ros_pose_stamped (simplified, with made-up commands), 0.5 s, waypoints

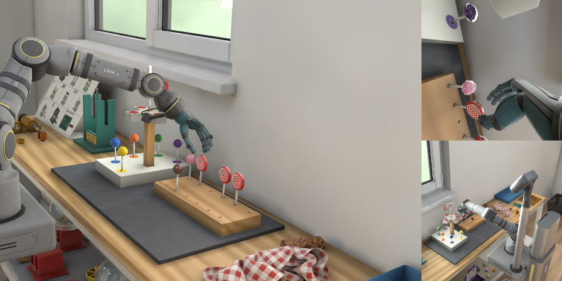R 606 -22 144, 2 -57 -82, 99 13 -6, 32, tips 13 17 104, 18 61 106, 4 61 105. Base. Camera -175 -1154 546, 56 78 -26, 82 -57 5
pose: {position: {x: 0.6055, y: -0.0220, z: 0.1437}, orientation: {x: 0.623, y: 0.722, z: -0.219, w: 0.205}}
gripper: {position: 0.0315}
thumb: {thumb_x: 0.0127, thumb_y: 0.0172, thumb_z: 0.1045}
index: {index_x: 0.0178, index_y: 0.0612, index_z: 0.1055}
middle: {middle_x: 0.0038, middle_y: 0.0614, middle_z: 0.1049}
base: {forward: 0.0000, left: 0.0000, turn_left: 0.000}

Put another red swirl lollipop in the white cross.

pose: {position: {x: 0.6059, y: -0.0361, z: 0.1095}, orientation: {x: 0.622, y: 0.725, z: -0.214, w: 0.207}}
thumb: {thumb_x: 0.0128, thumb_y: 0.0169, thumb_z: 0.1045}
index: {index_x: 0.0178, index_y: 0.0613, index_z: 0.1055}
middle: {middle_x: 0.0038, middle_y: 0.0614, middle_z: 0.1048}
base: {forward: 0.0001, left: 0.0000, turn_left: 0.000}
